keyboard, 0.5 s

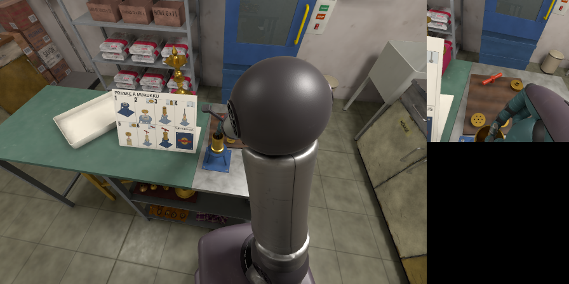R 23 586 517, -37 91 18, 43 0 90, 1, tips 16 35 124, 16 57 126, 6 45 63, -10 43 56, -22 42 51. Base. Head -6 52. Camera 810, 0 79 62, 100 0 0

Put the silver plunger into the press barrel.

> d9 r20 s2 z35 thumb -1 -31 1 index -2 31 0 middle 0 0 4 ring 0 -1 3 little -1 -1 3
